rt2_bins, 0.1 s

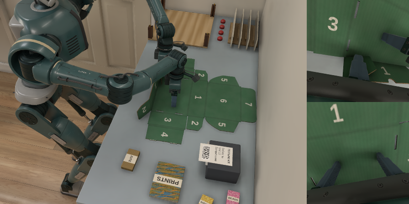R 531 -45 15, 0 0 -100, 0 -100 0, 90. L 472 71 40, -1 -19 -98, -3 -98 19, 0. Base. Camera 542 -1019 995, -7 69 -72, 99 11 0

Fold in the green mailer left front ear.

0 128 128 128 128 128 128 46 134 135 140 134 127 128 255 128 128 128
